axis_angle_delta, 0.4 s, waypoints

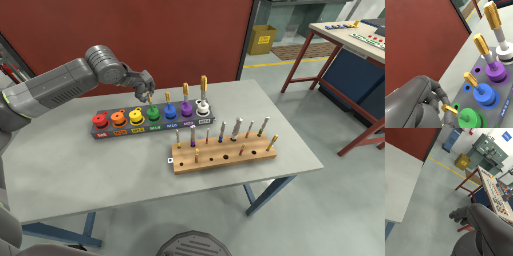R 328 -508 354, 0 0 -100, 100 0 0, 96, tips 15 -12 123, 21 106 124, 4 106 125, -13 107 122, -28 104 102. L 541 274 145, 5 0 -100, -99 15 -5, 0, tips 17 -38 106, 18 -60 109, 7 -45 63, -10 -43 56, -22 -41 51. Base. Head 11 46. Camera 91 14 528, 65 13 -75, 18 -98 -1

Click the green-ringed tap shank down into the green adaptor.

right position: -0.1 -0.1 0.0
left position: -0.1 -0.1 -0.4; rotation: 0.07 -1.00 -0.04 0.1; gripper: 0.0; thumb: 0.0 0.2 0.0; index: 0.0 -0.1 0.0; middle: 0.0 0.0 0.0; ring: 0.0 0.0 -0.1; little: 0.1 0.1 0.0
base: 0.0 0.0 0.0
